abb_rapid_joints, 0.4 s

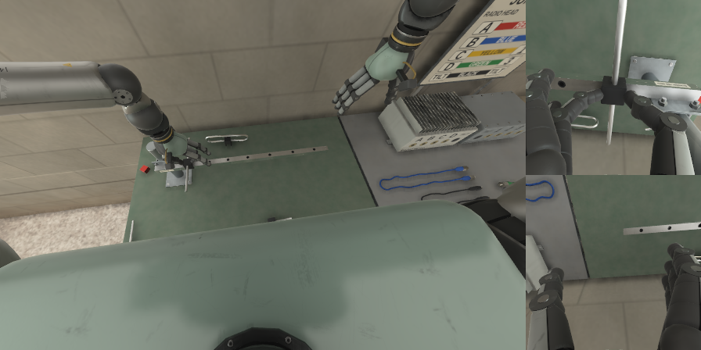R joints -30 131 35 113 -72 30 51, 473 -348 347, 0 0 -100, 0 100 0, 126, tips 0 -75 145, 23 74 147, 0 74 147, -23 74 147. L joints 106 44 -121 115 -65 2 69, 472 220 154, 2 -4 -100, 0 100 -4, 24, tips 0 22 144, 23 -78 145, 0 -20 145, -23 -78 145. Torso joints 847. Base. Camera 116 -9 702, 43 -6 -90, -14 -99 0
T_ROB_R: MoveAbsJ [-30.4,130.7,35.1,113.3,-72.2,30.0,51.0], vmax, fine, tool0;
T_ROB_R: g_MoveTo 126.1;
T_ROB_R: Set_thumb [0.0,-75.3,145.1];
T_ROB_R: Set_index [23.0,73.6,146.7];
T_ROB_R: Set_middle [0.0,73.6,146.7];
T_ROB_R: Set_ring [-23.0,73.6,146.7];
T_ROB_L: MoveAbsJ [106.4,44.3,-120.9,115.4,-65.2,2.3,68.8], vmax, fine, tool0;
T_ROB_L: g_MoveTo 24.4;
T_ROB_L: Set_thumb [0.0,21.8,143.6];
T_ROB_L: Set_index [23.0,-78.1,144.9];
T_ROB_L: Set_middle [0.0,-20.3,145.3];
T_ROB_L: Set_ring [-23.0,-78.1,144.9];
Set_torso [846.5];
Set_base [0.0,0.0,0.0];

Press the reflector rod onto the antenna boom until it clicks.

T_ROB_R: MoveAbsJ [-30.8,131.2,35.2,112.6,-72.0,30.2,50.8], vmax, fine, tool0;
T_ROB_L: MoveAbsJ [105.2,43.3,-123.0,114.0,-62.8,1.2,68.6], vmax, fine, tool0;
T_ROB_L: g_MoveTo 9.1;
T_ROB_L: Set_thumb [0.0,-14.9,122.5];
T_ROB_L: Set_index [23.0,-78.0,144.7];
T_ROB_L: Set_middle [0.0,31.4,106.9];
T_ROB_L: Set_ring [-23.0,-78.0,144.7];
Set_base [0.0,0.1,0.0];
